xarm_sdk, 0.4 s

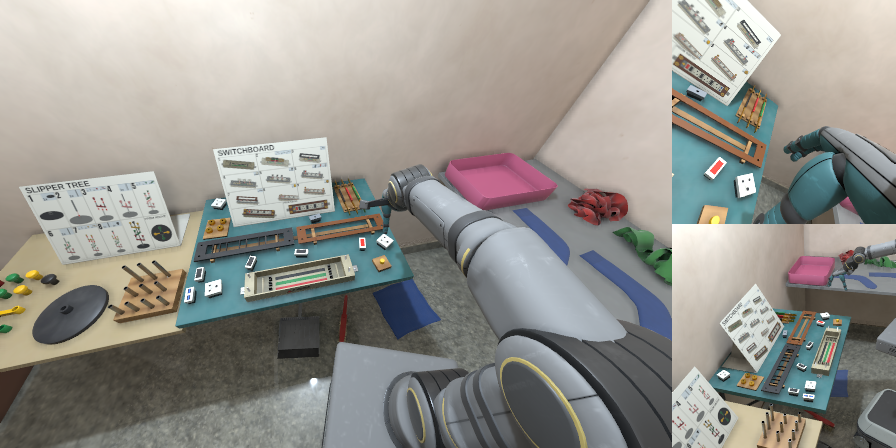R 457 97 249, 0 0 -100, 100 1 0, 81, tips 13 -10 103, 18 89 104, 3 90 105. Base. Head 8 48. Camera 17 170 688, 66 9 -74, 14 -99 0
arm.set_servo_cartesian([456.6, 96.6, 249.4, 179.9, 0.1, 90.8])
arm.set_gripper_position(850)
arm.move_thumb(12.6, -10.3, 103.3)
arm.move_index(17.8, 89.0, 104.3)
arm.move_middle(3.4, 89.6, 105.3)
base.move(0.0, 0.0, 0.0)
head.move(8.1, 48.0)

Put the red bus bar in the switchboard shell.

arm.set_servo_cartesian([477.4, 79.4, 243.1, 180.0, 0.1, 98.4])
